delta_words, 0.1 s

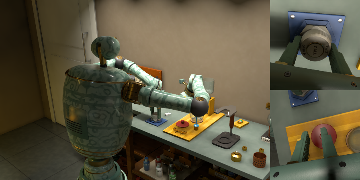R 232 787 1687, -36 87 33, 69 1 73, 23. L 86 883 1784, 0 100 1, 61 1 -79, 52. Base. Camera 929, -2 37 93, 100 5 0

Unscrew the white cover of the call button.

R right 1 L down 6 away 2 ccw 28 close 10
